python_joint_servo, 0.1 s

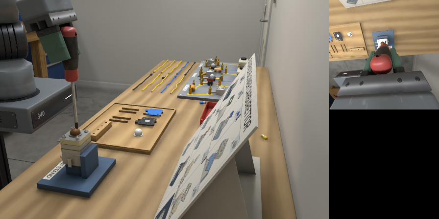R joints 45 9 102 14 58 -51, 407 -287 1104, 29 1 -96, 1 -100 0, 32. Torso joints 504. Base. Camera 707 -832 1221, -18 92 -36, 98 20 1
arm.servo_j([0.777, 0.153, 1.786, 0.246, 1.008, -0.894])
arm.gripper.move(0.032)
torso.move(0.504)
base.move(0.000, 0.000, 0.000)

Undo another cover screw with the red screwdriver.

arm.servo_j([0.701, 0.095, 1.852, 0.087, 0.912, -0.270])
arm.gripper.move(0.000)
